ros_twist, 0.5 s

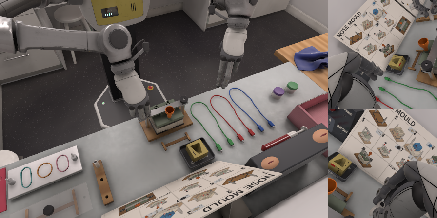R 623 -99 166, 0 0 -100, 100 1 0, 3, tips 17 39 134, 26 60 135, 7 58 135, -11 46 60. L 599 213 203, 0 0 -100, -83 56 0, 104, tips 9 10 133, 25 -112 135, 7 -112 135, -11 -44 71. Base. Camera 1002 -201 716, -53 26 -81, 42 91 1

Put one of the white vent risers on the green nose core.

right_twist: {linear: {x: -0.095, y: 0.193, z: 0.004}, angular: {x: 0.00, y: 0.00, z: 0.00}}
right_gripper: {position: 0.000}
right_thumb: {thumb_x: 0.000, thumb_y: 0.000, thumb_z: 0.000}
right_index: {index_x: 0.000, index_y: 0.000, index_z: 0.000}
right_middle: {middle_x: 0.000, middle_y: 0.000, middle_z: 0.000}
right_ring: {ring_x: 0.000, ring_y: 0.000, ring_z: 0.000}
left_twist: {linear: {x: 0.000, y: 0.001, z: 0.000}, angular: {x: 0.00, y: 0.00, z: 0.00}}
left_gripper: {position: 0.104}
left_thumb: {thumb_x: 0.000, thumb_y: 0.000, thumb_z: 0.000}
left_index: {index_x: 0.000, index_y: 0.000, index_z: 0.000}
left_middle: {middle_x: 0.000, middle_y: 0.000, middle_z: 0.000}
left_ring: {ring_x: 0.000, ring_y: 0.000, ring_z: 0.000}
cmd_vel: {linear: {x: 0.000, y: 0.000}, angular: {z: 0.000}}
